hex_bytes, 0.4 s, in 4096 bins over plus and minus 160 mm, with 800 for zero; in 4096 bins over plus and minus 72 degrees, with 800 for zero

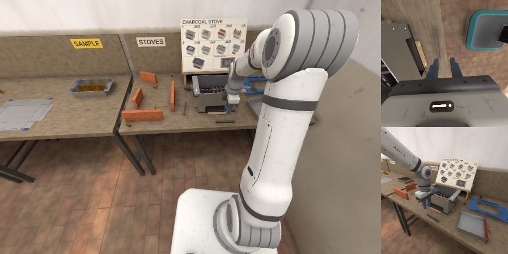R 195 539 542, -1 100 -1, 1 -1 -100, 28. Base. Camera 674, 0 78 62, 100 0 0

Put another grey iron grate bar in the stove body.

7DB6D0B3C800800800BE37FC800800
